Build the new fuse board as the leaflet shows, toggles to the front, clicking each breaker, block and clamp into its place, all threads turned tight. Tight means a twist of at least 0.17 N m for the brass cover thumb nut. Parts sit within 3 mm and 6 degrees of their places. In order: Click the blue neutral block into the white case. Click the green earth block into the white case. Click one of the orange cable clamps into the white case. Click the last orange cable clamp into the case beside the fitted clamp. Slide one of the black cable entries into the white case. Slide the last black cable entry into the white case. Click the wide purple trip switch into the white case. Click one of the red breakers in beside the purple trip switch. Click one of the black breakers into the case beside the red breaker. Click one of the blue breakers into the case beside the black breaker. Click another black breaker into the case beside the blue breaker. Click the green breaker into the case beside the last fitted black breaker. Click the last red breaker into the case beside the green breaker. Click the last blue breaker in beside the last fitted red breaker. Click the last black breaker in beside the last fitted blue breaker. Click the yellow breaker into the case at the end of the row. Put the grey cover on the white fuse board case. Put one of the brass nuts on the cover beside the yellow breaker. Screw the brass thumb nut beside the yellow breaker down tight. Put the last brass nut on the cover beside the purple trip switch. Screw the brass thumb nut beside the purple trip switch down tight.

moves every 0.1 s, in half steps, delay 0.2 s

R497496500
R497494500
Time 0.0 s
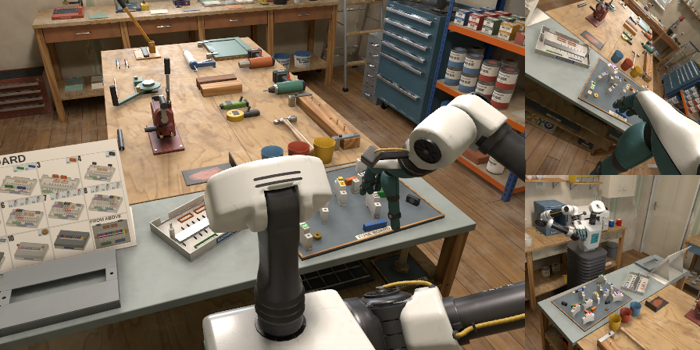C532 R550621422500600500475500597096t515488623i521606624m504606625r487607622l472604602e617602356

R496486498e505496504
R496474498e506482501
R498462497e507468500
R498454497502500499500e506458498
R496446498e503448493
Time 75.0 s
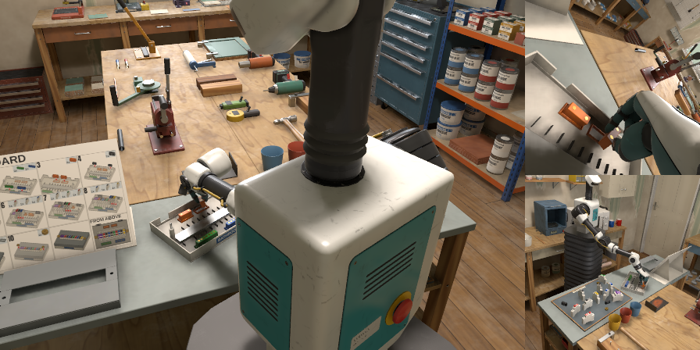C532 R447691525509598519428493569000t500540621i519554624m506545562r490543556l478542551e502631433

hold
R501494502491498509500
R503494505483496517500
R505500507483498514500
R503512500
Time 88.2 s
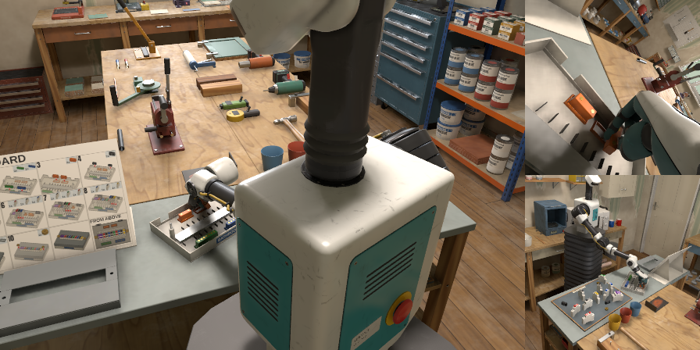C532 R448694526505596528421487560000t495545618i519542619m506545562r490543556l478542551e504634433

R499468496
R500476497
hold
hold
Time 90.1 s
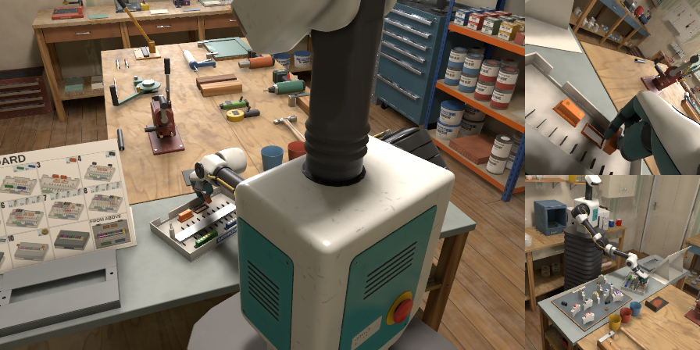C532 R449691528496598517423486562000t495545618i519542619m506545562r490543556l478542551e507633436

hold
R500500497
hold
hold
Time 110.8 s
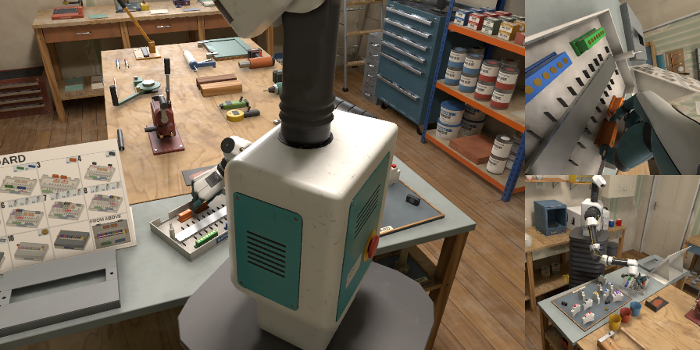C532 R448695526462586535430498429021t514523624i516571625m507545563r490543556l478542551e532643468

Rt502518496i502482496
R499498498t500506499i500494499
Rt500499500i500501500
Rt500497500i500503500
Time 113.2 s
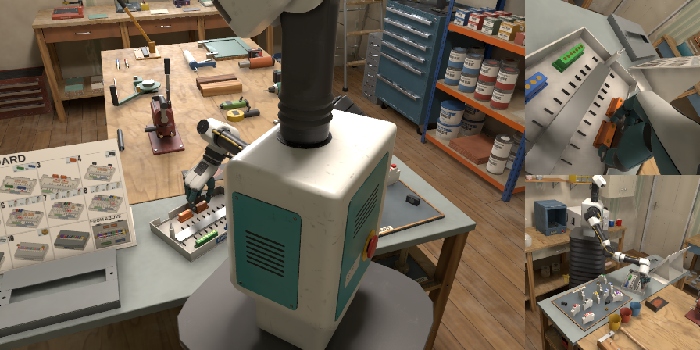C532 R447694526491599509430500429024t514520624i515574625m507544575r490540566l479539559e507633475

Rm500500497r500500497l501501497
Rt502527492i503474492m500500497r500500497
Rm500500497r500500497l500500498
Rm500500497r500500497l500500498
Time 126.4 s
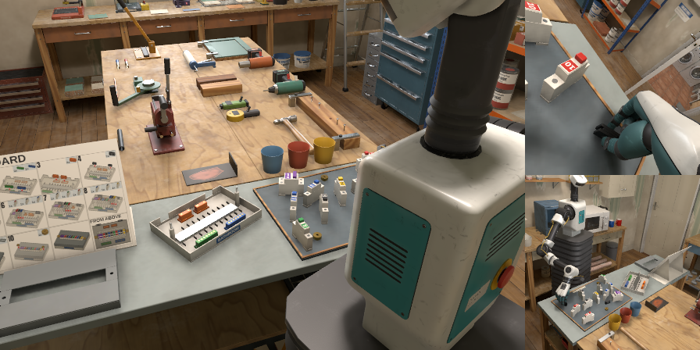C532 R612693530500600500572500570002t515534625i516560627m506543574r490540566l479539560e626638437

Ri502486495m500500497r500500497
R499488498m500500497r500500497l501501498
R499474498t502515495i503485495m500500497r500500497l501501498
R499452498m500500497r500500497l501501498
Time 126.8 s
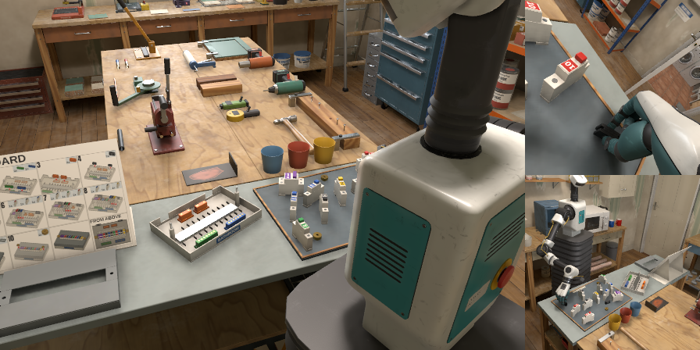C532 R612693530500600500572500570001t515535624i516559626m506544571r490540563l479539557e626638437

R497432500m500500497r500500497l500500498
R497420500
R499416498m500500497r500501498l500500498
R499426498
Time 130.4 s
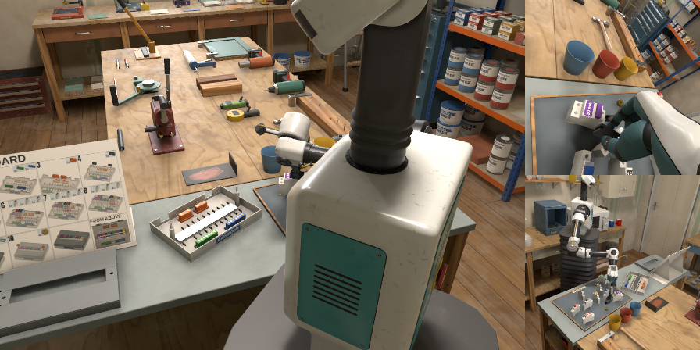C532 R519670531500600499533501594002t516535624i517559626m506545562r490543556l478541551e578627460

R377502472502460499500
R376502470501458502500
R377500472501458502500
R377502472500458500500t503514495
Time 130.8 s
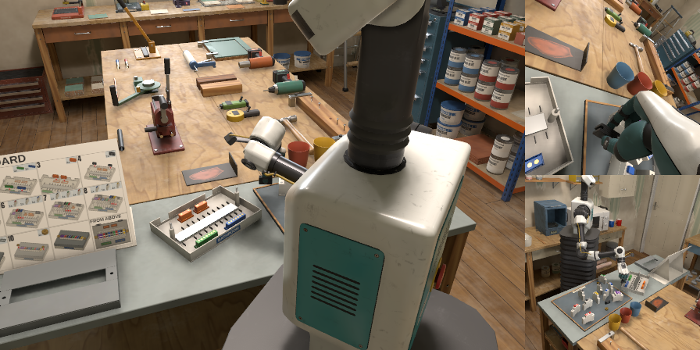C532 R495671526500600499506501600002t516535624i517559626m506545562r490543556l478541551e555644451

R376500470500460500500
R376500470501460502500
R378500469501458502500
R379502471501458502500
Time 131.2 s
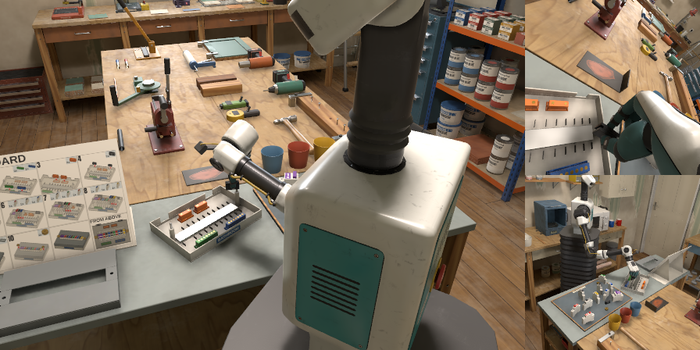C532 R470672521500600499478501597002t517535624i517559626m506545562r490543556l478541551e533648445

R379500471501458502500
R379500471501460502500
R380502470500460500500
R383508470500462500500
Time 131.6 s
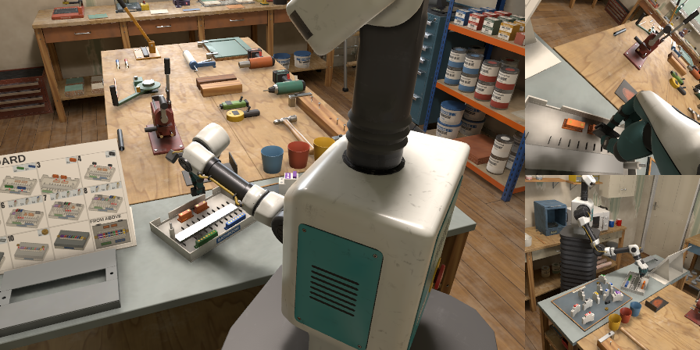C532 R445673516500600499451501587002t517535624i517559626m506545562r490543556l478541551e514645440

R408530477501470502500
R437554483501478502500
R471560491
R492548496500496503500
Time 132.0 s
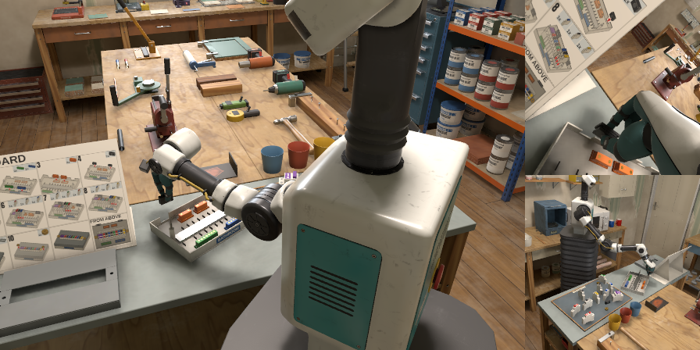C532 R424677511501600500432501573002t517535624i517559626m506545562r490543556l478541551e499637439

R504526499
hold
hold
R500498497
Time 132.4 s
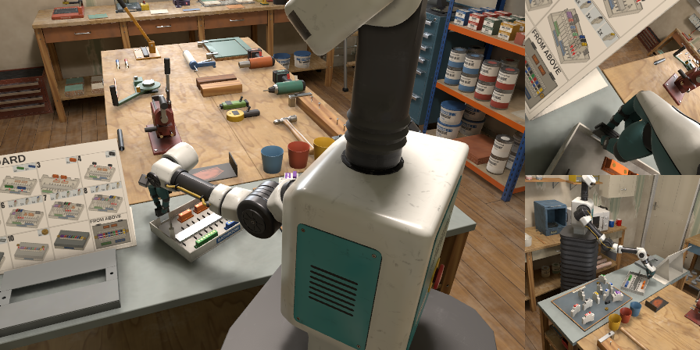C532 R422686511500600499429501570002t517535624i517559626m506545562r490543556l478541551e497635438

R500498497
hold
hold
hold
R502496496
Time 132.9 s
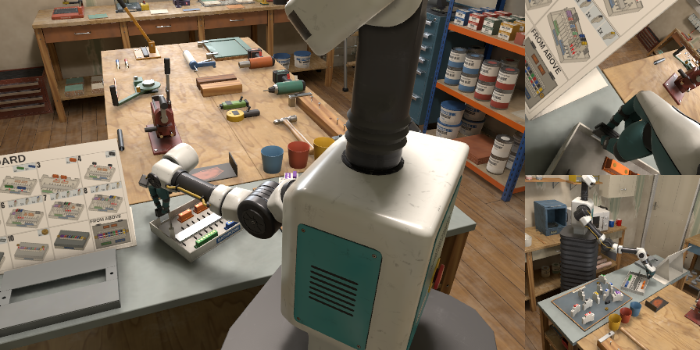C532 R422686511500600499429500571002t517535624i517559626m506545562r490543556l478541551e497635438

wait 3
R505500494509492509500
R510502490515486518500
R513506491514490517500
R507502495
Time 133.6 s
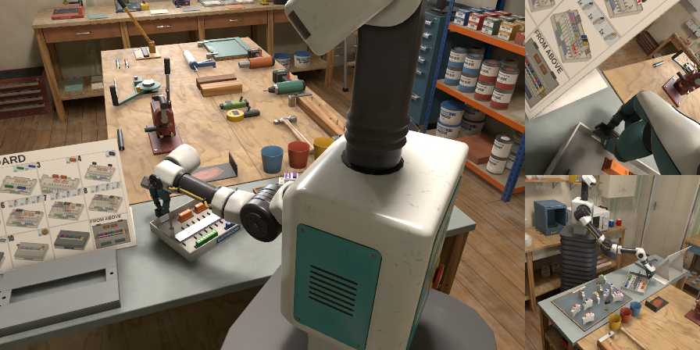C532 R422686510496600503427496568002t517535624i517559626m506545562r490543556l478541551e498637438

R499502498502500503500
R496500501
R494500502t501513496
R497500502
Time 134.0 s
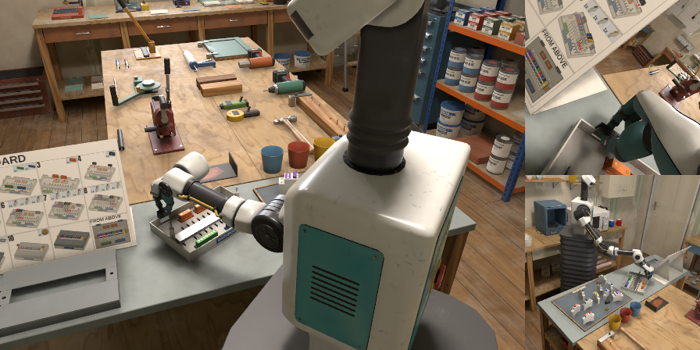C532 R423687510490599507426488566002t517535624i517559626m506545562r490543556l478541551e503642435

R498498501493498500500
R500498503486498500500
R502498503480500499500
R505498504480500499500
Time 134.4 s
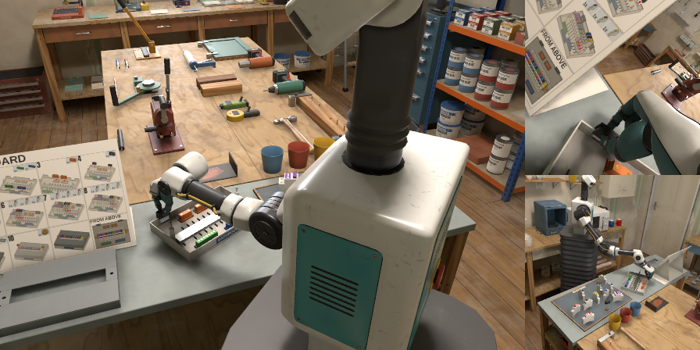C532 R422688511490599504425490566002t517535624i517558626m506545562r490543556l478541551e502641437

R506498501486500500500
R506498501
R506498501
R506496501502500499500
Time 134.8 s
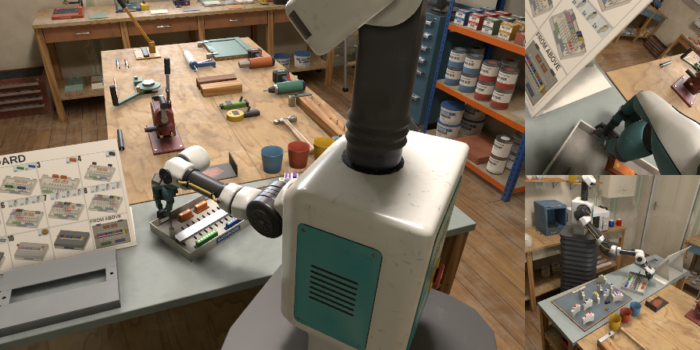C532 R423689511490599492425498566002t517535624i517558626m506545562r490543556l478541551e501637441

R503498498505500497500
R500500497509500491500
R498506494512500489500t499514495i501485494
R497506492512500489500
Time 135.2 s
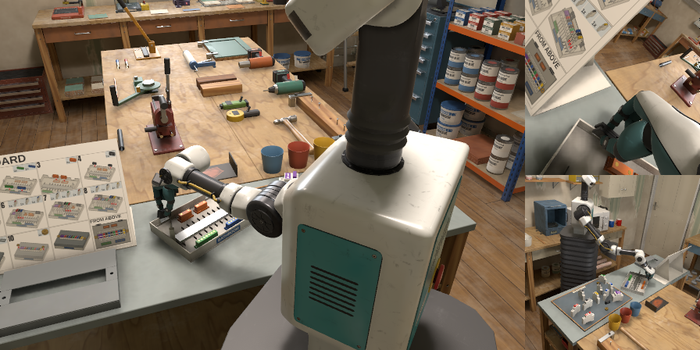C532 R423689512491599494425497566002t518535624i517558626m506545562r490543556l478541551e501637441

R497504492
hold
hold
R500504497
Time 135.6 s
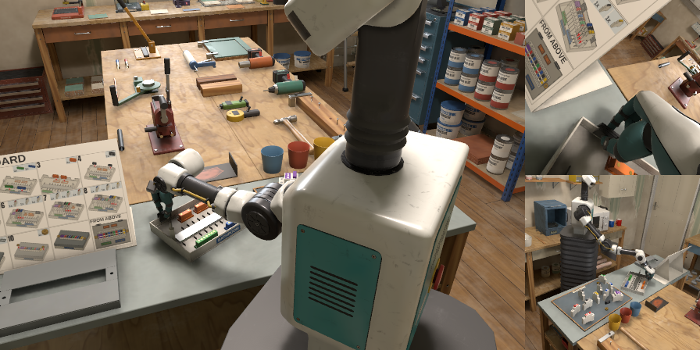C532 R422690511497600500425498566002t517534624i516558625m506545562r490543556l478541551e499636439

R502512496
R502516496
R502514499
hold
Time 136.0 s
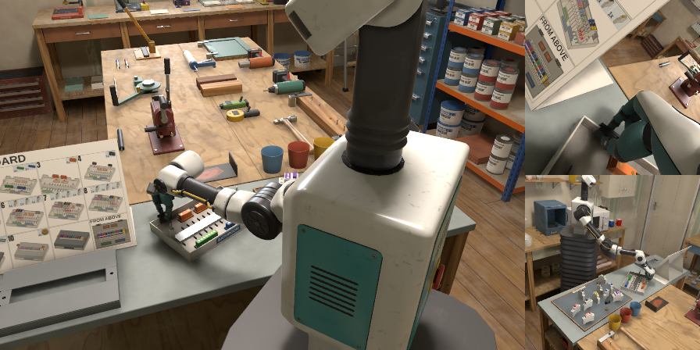C532 R423692511497600500425498566002t517535624i516558625m506545562r490543556l478541551e499636439

hold
R502502496
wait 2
Rt500507498i501493498
R502500496t500499500i500499500
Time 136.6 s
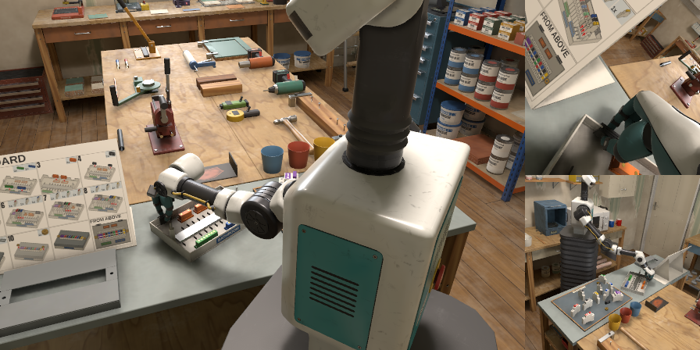C532 R422693511497600500425498566003t517534624i516558625m506545562r490543556l478541551e498636439

Rt500498500i500502500
Rt500496500i500504500
Rt499495500i499506500m500500502r500499502l500499502
Ri499506500m500497504r500497503l500499504
R500494497t499498500m500499507r500498506l500499503
Ri500501500m500500504r500499504l501499505
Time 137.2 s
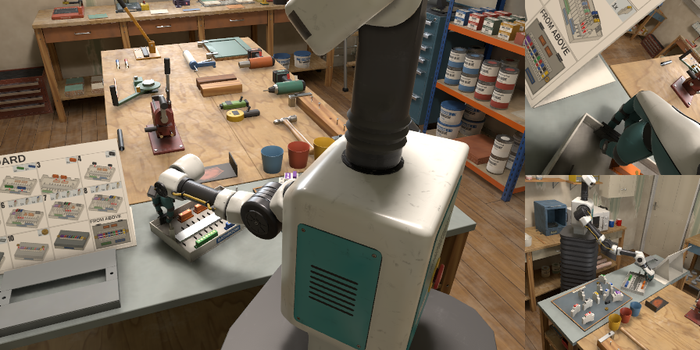C532 R423694511497600500425498566010t516529624i515563625m507545564r490542557l478541552e498636439

R500494497m500500503
Rm500500502r500500502l501499504
Rm500500502r500500502l500500502
Rm500500502r500500502
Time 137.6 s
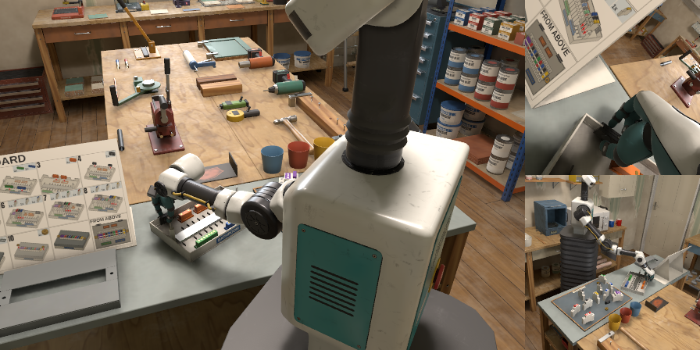C532 R423694511497600500425498566012t515528624i515566626m507543569r490540562l479539558e498636439

R500486497m500500502r500500502
R500472497m500500502r500500502
R500450497m500500502
R500426497m500500502
R513410501502502499500
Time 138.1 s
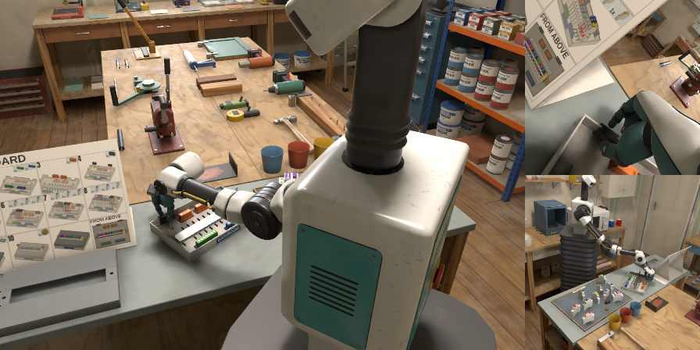C532 R422692511497600500425498566012t515528624i515566626m507543572r490540565l478539559e499636439

R536406509504506495500m499501501
R566428517507510493500
R593460527509516489500
R610486535511520487500
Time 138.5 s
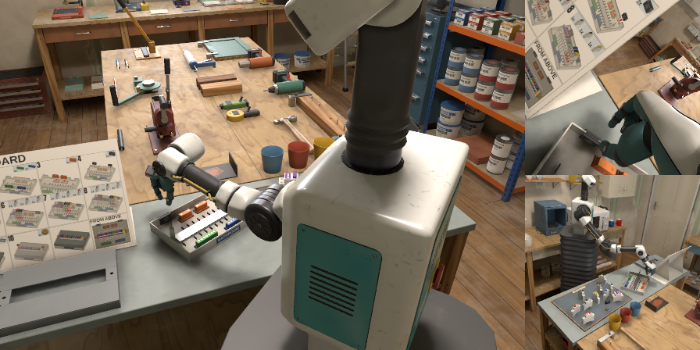C532 R425676512498600501426498567012t515528624i515566626m506543574r490540566l478539559e501638439

R617494537511522485500
R616494536511520485500
R616494536511520485500
R613496535510520483500
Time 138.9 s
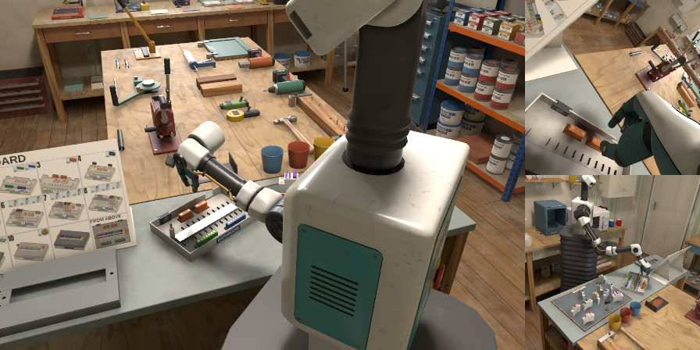C532 R446672519506599508435498576012t515528624i515566626m506543574r490540566l478539559e513644442

R614496537510522483500
R614494537510522483500
R616494536508522484500
R614494537507520483500
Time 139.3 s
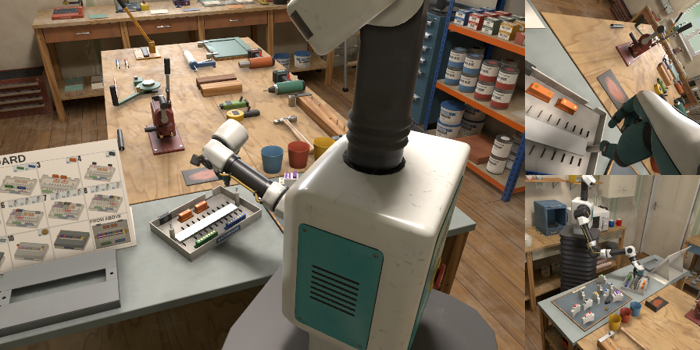C532 R469671527519597513446499584012t515528624i515566626m506543574r490540566l478539559e527647445

R614496537507520483500
R614496537507522483500
R613496535507522483500
R614494537506522481500
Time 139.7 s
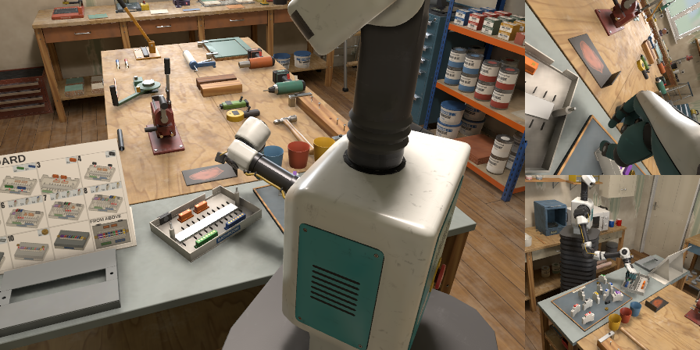C532 R493671534531594515459499591012t515528624i515566626m506543574r490540566l478539559e543645451

R615496538505520479500
R611496539504520482500
R604496536503520483500
R587494529502516486500
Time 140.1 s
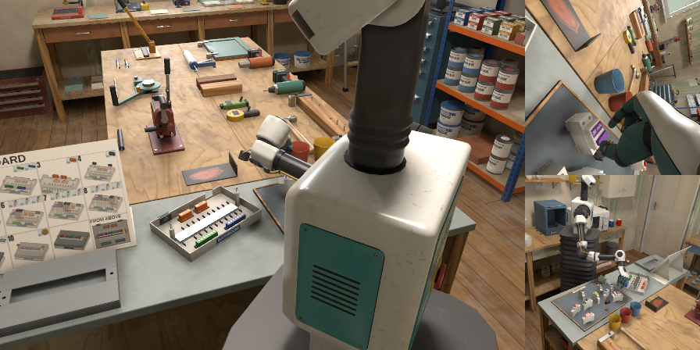C532 R516670542545588513473500596012t515528624i515566626m506543574r490540566l478539559e557640456

R564494521502512489500
R539496509503506493500
hold
R503496498
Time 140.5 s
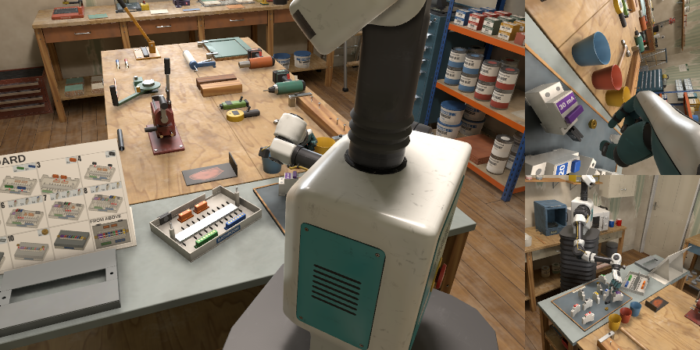C532 R534670548554584509484500599012t515528624i515566626m506543574r490540566l478539559e565634459

R499496498
hold
R499500498500502500500
R499514498
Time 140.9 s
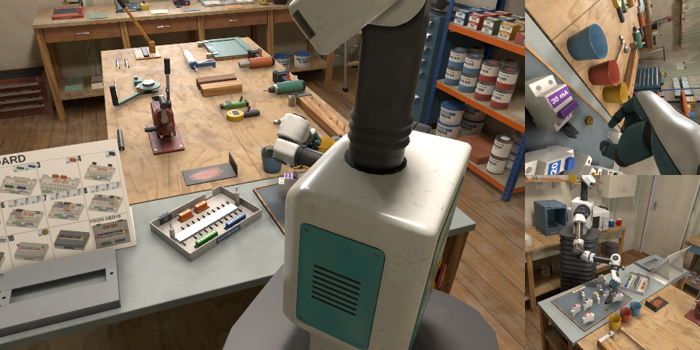C532 R536670549555583509484500599012t515528624i515566626m506543574r490540566l478539559e566634460

R502530499
R500552497
R499570498
R499578498
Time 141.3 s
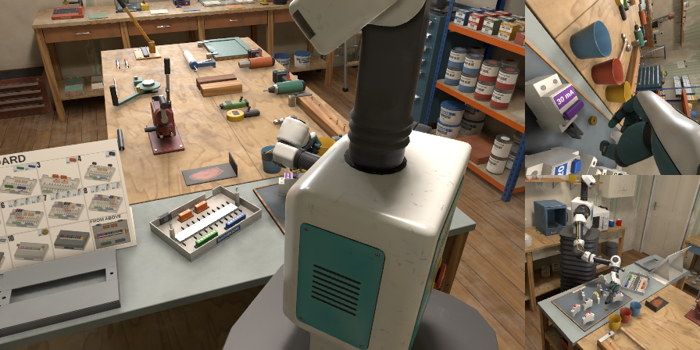C532 R536674549555583508485500599012t515528624i515566626m506543574r490540566l478539559e565635459

R499572498
R500556497
R499538498
R500518497
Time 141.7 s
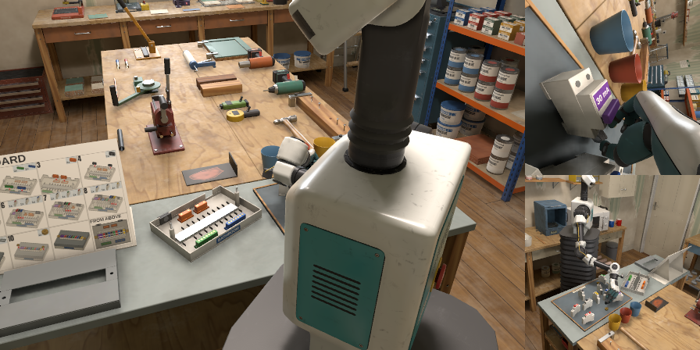C532 R536690549555583508486500599012t515528624i515566626m506543574r490540566l478539559e559640455

R500504497
hold
hold
hold
hold
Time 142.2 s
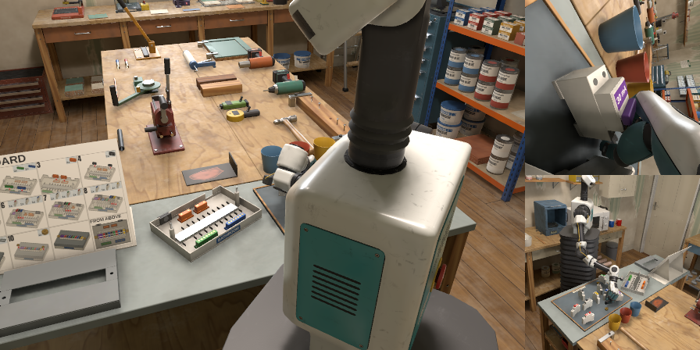C532 R536693549555583508485500599012t515528624i515566626m506543574r490540566l478539559e557642453

R498496497t499500500
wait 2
Rt500505500i500495500
hold
Rt500505500i500494500
Rt500505500i500494500
Rt501505500i501494500
Rt501502499i501497499
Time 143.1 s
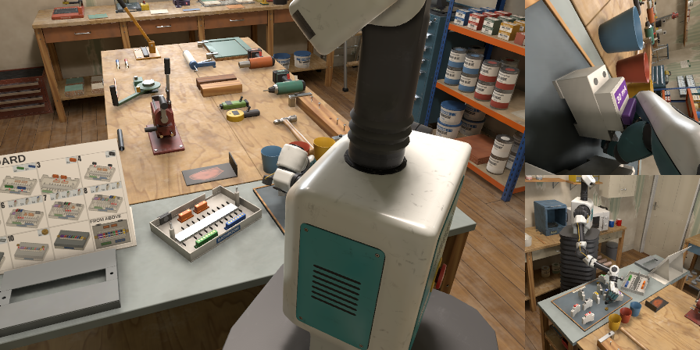C532 R536693549555583508485500599005t515532624i515561626m506544574r490540566l478539559e557642453

Rt501507498i501493497m500500499r500500499l501500499
Rt501511496i502489495m501500497r500500497l501500497
R499486498i501490497
R499468498t501507498i501495499m500500497r500500497l501500497
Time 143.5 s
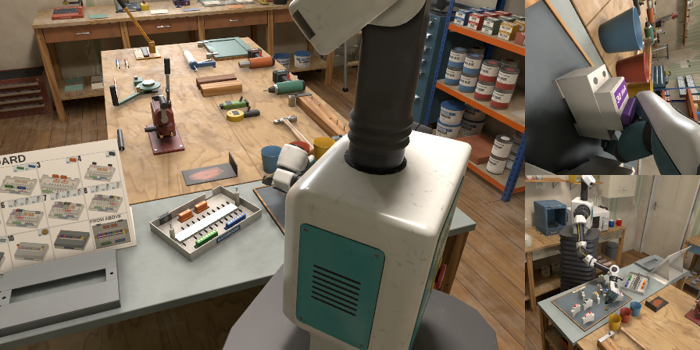C532 R536693549555583508485500599003t515533625i516558626m506544574r490540566l478539559e557642453

R499438498t501506498m500500497r500500497
R500412497i501493498m500500497l500500498
R485400496499498498500i501492497m500500497r500501497l500500498
R460410492499492498500t501508498i501491497m500500497l500501498
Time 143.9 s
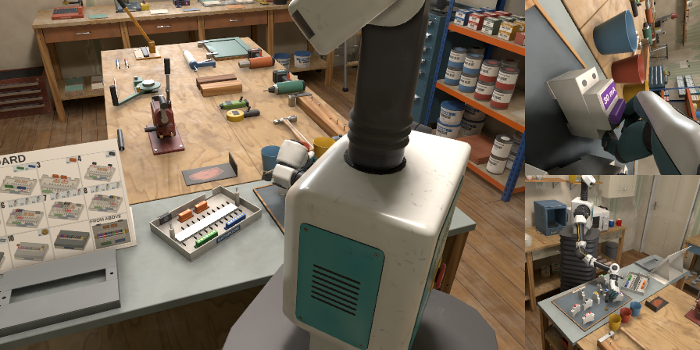C532 R536688549555583508485500599002t515534624i516559626m506544570r490540562l479540556e559641455

R425436487500486500500t501510497i501490496m500500497r500501498l500501498
R398468484500478500500t501506498i501495498m500500497r500501498
R380492482500474500500l500501499
R377502482500474500500r500501499
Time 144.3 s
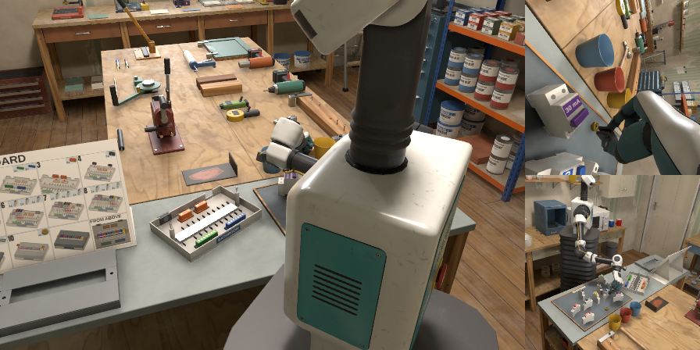C532 R529672548555583511480500598002t515534624i516558625m507544566r490541559l479540553e559638458

R377502482500474500500
R377502482500472500500
R376502480500472500500
R377502479500474500500
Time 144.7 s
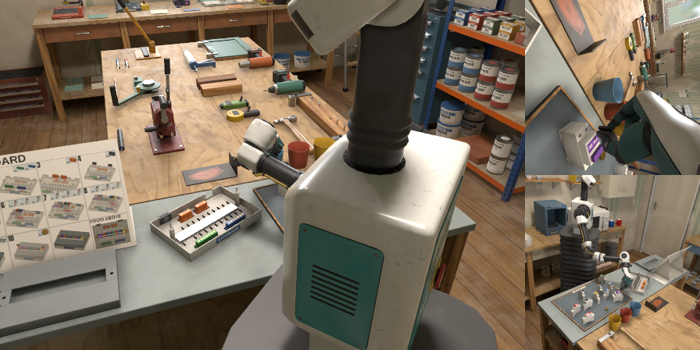C532 R505671546552583520463500593003t515534624i516559625m507544564r490542557l478541552e540643453

R378502481501474502500
R378502481501472502500t501507499i501493498m500500501r499501501
R380502479501472502500
R381502481500472500500t501508498i501492498m500501500r500501500
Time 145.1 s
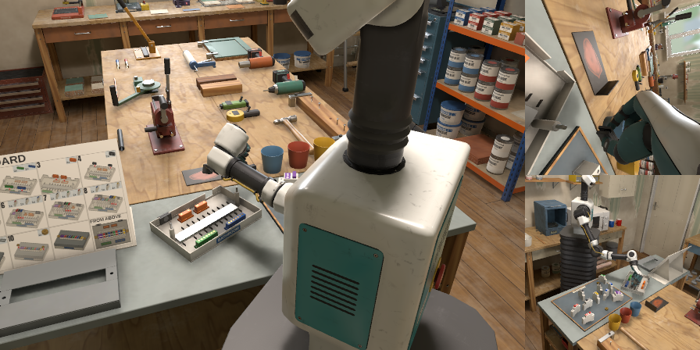C532 R480672543548583529447501585003t515534624i516559625m507544564r490542557l478541552e522642449

R397518482500476500500t501509497i501490497m500501499r500500499
R422546487501482502500t501511496i502488496m500501498r500500498l500500499
R456562490501490502500t501512496i502487495
R484556494t501513496i502486495r500501499
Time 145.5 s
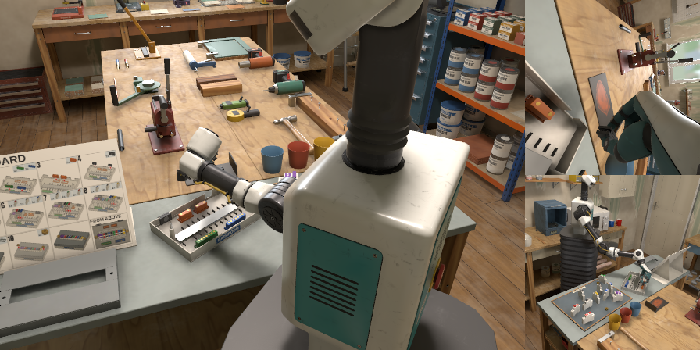C532 R456674540542583537432501574003t515534624i516559626m507545564r490543558l478541552e506637446

R498536497
R503516498t501511497i502489496
Rt501507498i501493498
Rt501505498i501494498
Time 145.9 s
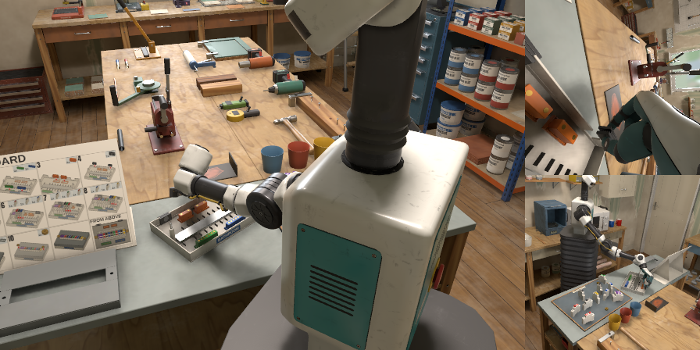C532 R450686539540583539429501571002t515534624i516558625m507545563r490543556l478541551e501634445

Rm500499501r500499501l501500501
Ri501494498
Rt501507499m500499502
hold
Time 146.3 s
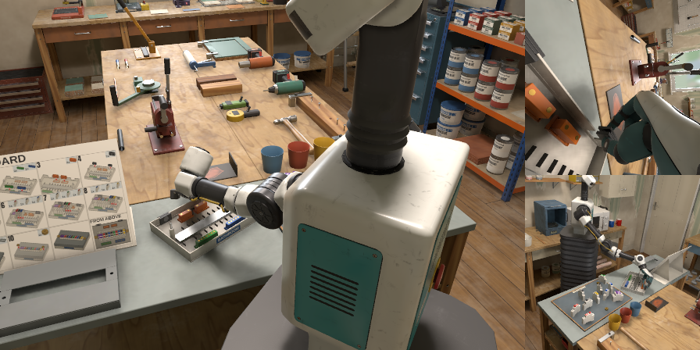C532 R450686539540583540429500571003t515533624i516558625m507545564r490543557l478541552e501634445

R503494498
hold
hold
hold
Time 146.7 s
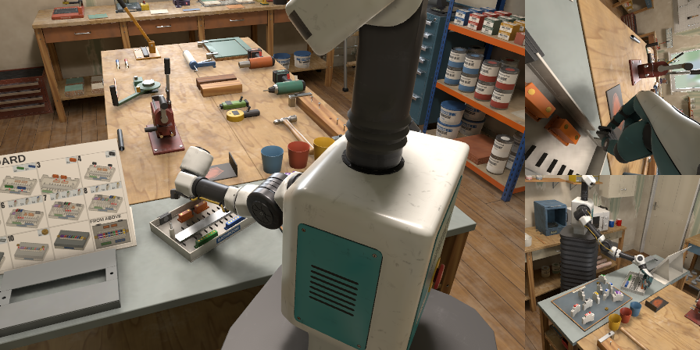C532 R450686539540583540429500571003t515534624i516559625m507544565r490542557l479541552e501634445

R503500493509502506500
R505504489516502513500
R506508488515502511500i501493498
R503502493510500507500i501494498
R499500498
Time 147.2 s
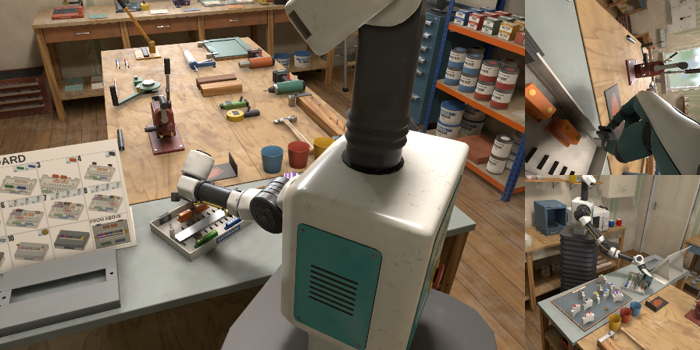C532 R451687539537582543430494571003t515534624i516559625m507544565r490542557l479541552e504637443

hold
R497498502t501506498
R495498503
R498496504493500500500
